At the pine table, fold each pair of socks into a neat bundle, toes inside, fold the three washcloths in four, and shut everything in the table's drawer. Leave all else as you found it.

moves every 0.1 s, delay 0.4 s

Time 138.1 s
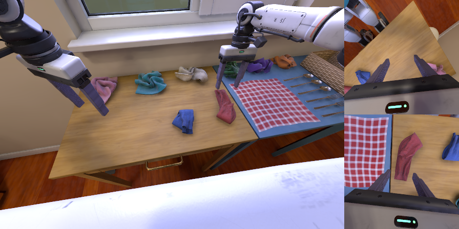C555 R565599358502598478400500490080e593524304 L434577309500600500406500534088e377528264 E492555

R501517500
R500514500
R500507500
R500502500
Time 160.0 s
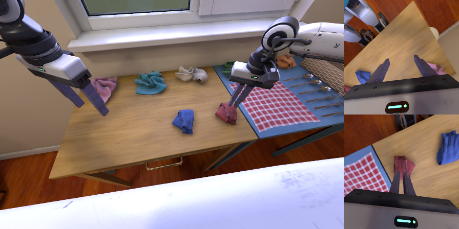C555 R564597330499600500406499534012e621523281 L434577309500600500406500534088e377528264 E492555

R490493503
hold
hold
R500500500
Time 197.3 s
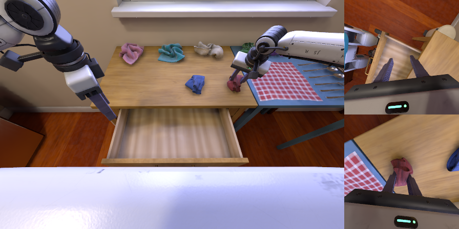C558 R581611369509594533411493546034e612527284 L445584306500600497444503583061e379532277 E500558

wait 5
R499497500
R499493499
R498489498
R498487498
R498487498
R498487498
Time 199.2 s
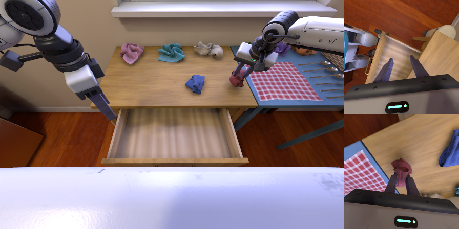C558 R580601367509594533411493546027e613523282 L445584306500600497444503583061e379532277 E500558

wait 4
R495498497500498500500
R489497494500497500500
R486496492501496499500
R485497491500496499500
R485497490500496500500
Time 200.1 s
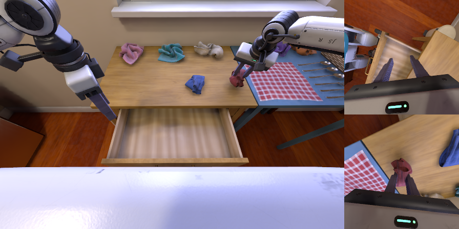C558 R580601367509594533411493546027e613523282 L445584306500600497444503583061e379532277 E500558

R484496490500495500500
R483496489500495499500
R482497487500495499500
R482498486499494499500
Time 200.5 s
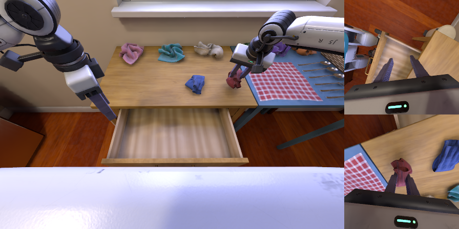C558 R573600363508594533409493540027e613522282 L445584306500600497444503583061e379533277 E500558

R483498485499494499500
R482498484500494499500
R483498483500494499500
R484499482500493500500e501495498
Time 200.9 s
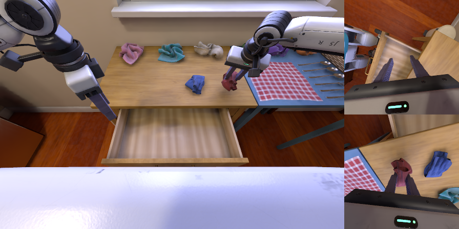C558 R566598358507594534406495533027e613521282 L445584306500600497444503583061e379532277 E500558

R484500481499493500500
R485500479499494499500
R486501477500495499500
R487502474500495499500
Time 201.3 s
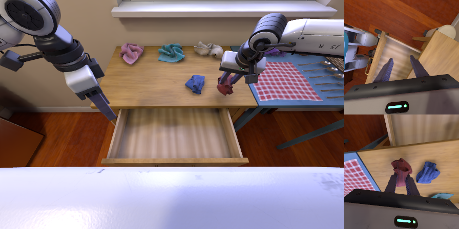C558 R558598350505594535403496524027e613520282 L445584306500600497444503583061e379533277 E500558

R487503471499495499500
R487504469499496500500
R487505468500496500500
R488506468500496499500
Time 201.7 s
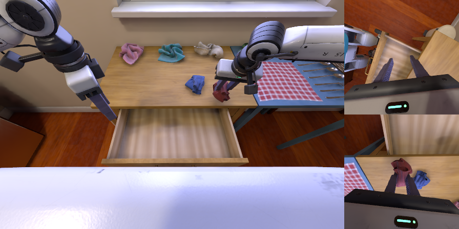C558 R552598341503594535401497515027e614519281 L445584306500600497444503583061e379533277 E500558

R490507471499496499500e497498502
R491508476499495499500
R493509481500495499500
R495511487500497500500
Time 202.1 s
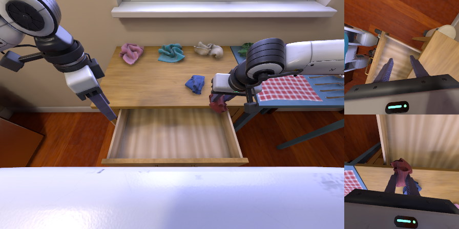C558 R546600327501594535400498508027e615520280 L445584306500600497444503583061e379533277 E500558

R496514493499498500500
R497520496
R498525497
R499529497
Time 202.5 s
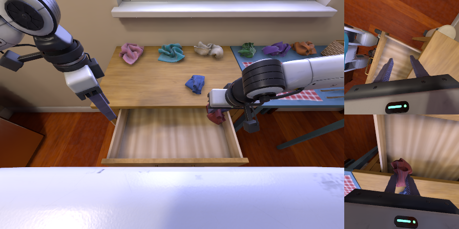C558 R542603317500594535400500501027e614520281 L445584306500600497444503583061e379533277 E500558

R499531498
R499529499
R499527500
R499523502
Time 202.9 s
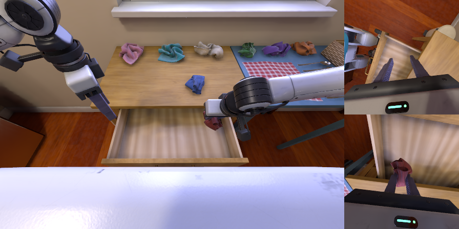C558 R541613315500594534400500500027e612524284 L445584306500600497444503583061e379532277 E500558

R500520505
R500518510e496505504
R500516515
R500513517
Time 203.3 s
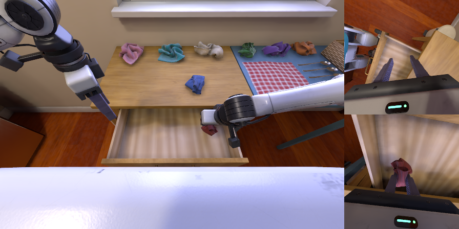C558 R541626315500594534400500500027e610532286 L445584306500600497444503583061e379532277 E500558

R500511516
R500508516
R500505515
R500503514
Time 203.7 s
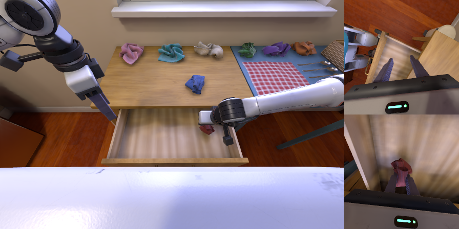C558 R541633320500594534400500500027e607535288 L445584306500600497444503583061e379532277 E500558

R500503513
R500502508
R500500502
hold
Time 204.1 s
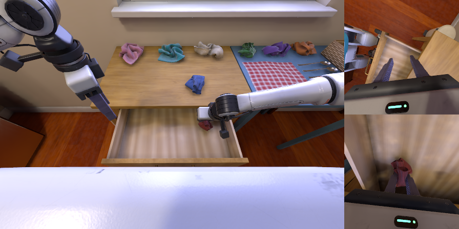C558 R541637327500594534400500500027e605537289 L445584306500600497444503583061e379532277 E500558

hold
hold
hold
hold
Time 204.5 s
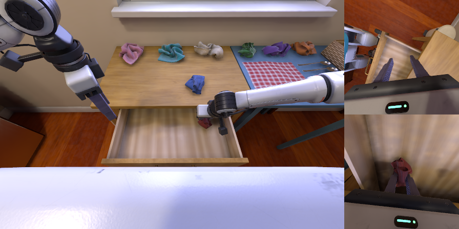C558 R541637330500594534400500500027e604537290 L445584306500600497444503583061e379532277 E500558

hold
R500501500
R500503500
R500504500
R500503500
R500503500
R500504500
R500504500
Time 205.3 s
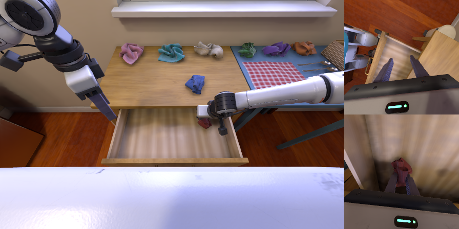C558 R541638330500594534400500500027e604538290 L445584306500600497444503583061e379532277 E500558

R500503500
R500504500
R500505501
R500500500
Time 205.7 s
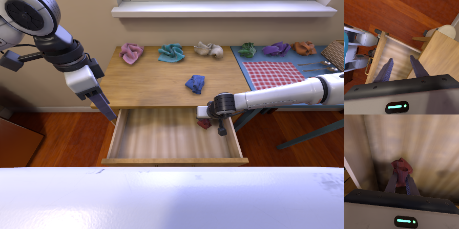C558 R541640330500594534400500500027e604539290 L445584306500600497444503583061e379533277 E500558

hold
hold
hold
hold
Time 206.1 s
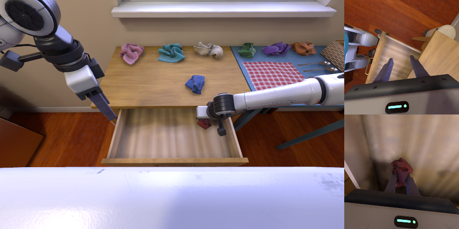C558 R541640330500594534400500500027e604539291 L445584306500600497444503583061e379533277 E500558

hold
R500498500500500500525
R501496500500500500540
R500496500500500500540
R500496500500500500540
R500495499500500500540
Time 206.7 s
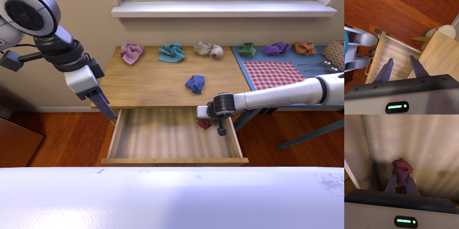C558 R541640330500594534400500500027e604539290 L445584306500600497444503583061e379533277 E500558

R500492498500500500528
R500487496
R500483494
R500481492
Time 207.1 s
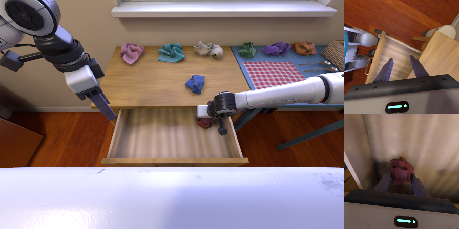C558 R541638330500594534400500500067e604538290 L445584306500600497444503583061e379533277 E500558

R500480491
R500481492
R500483493
R500490495
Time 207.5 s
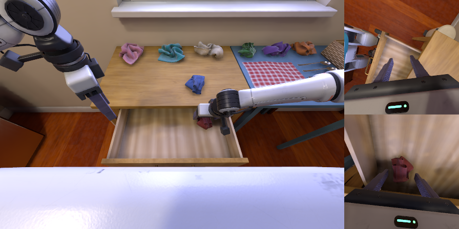C558 R541633328500594534400500500095e606535289 L445584306500600497444503583061e379533277 E500558

hold
hold
hold
R501501502500500500477
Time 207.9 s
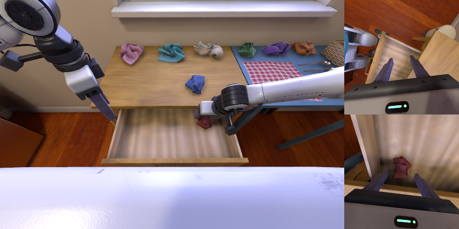C558 R541624324500594534400500500095e608531287 L445584306500600497444503583061e379533277 E500558

R503501503500500500460
R504502504500500500460
R504503505500500500460
R502505504500500500460
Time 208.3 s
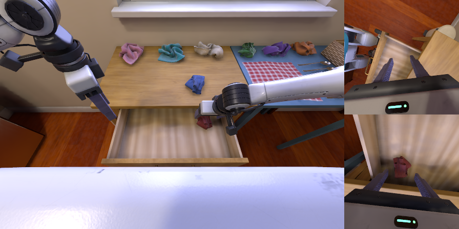C558 R541624324500594534400500500095e609531287 L445584306500600497444503583061e379533277 E500558

R501507503500500500461
R500510503
R500514503
R500515502
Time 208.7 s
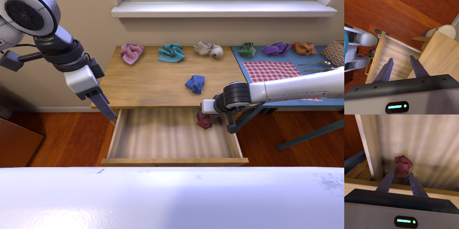C558 R543625326500594534400500500055e609531286 L445584306500600497444503583061e379533277 E500558

R500513501
R500508500
hold
hold
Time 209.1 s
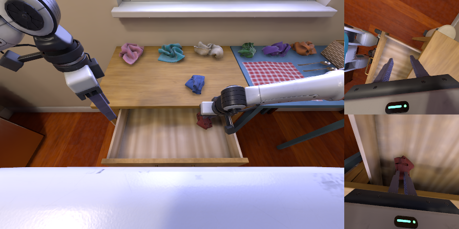C558 R543630327500594534400500500016e608533287 L445584306500600497444503583061e379532277 E500558

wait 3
R500502500
R500504500
R500506500
R500506500
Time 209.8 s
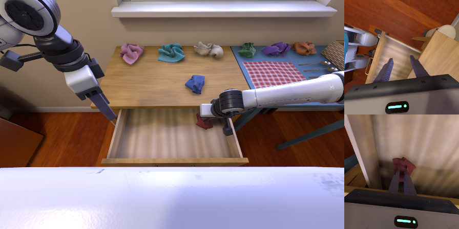C558 R543633327500594534400500500016e608535288 L445584306500600497444503583061e379533277 E500558

R500505500
R500505500
R500505500
R500505500
